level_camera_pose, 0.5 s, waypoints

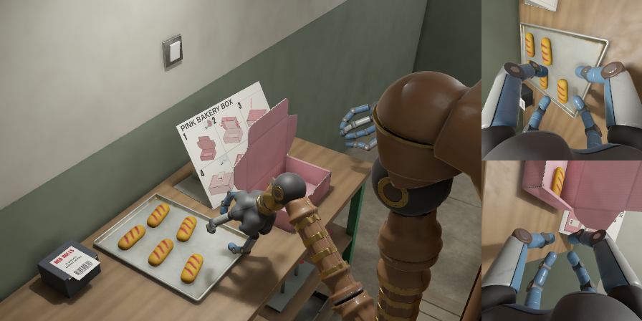R 372 935 1504, -82 56 14, -27 -58 77, 42, tips 0 -31 179, 30 0 179, 0 30 179, -30 0 179. L -31 969 1064, -53 77 36, 82 34 46, 79, tips 0 49 179, 49 0 179, 0 -49 179, -49 0 179. Base. Camera 1936, 0 57 82, 100 0 0
R593734626418556514473442577042t500500500i500500500m500500500r500500500 L492742516447577536582534546079t500500500i500500500m500500500r500500500 B500500500

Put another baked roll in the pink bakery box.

Rt500500499 L472754500466591524583518552079
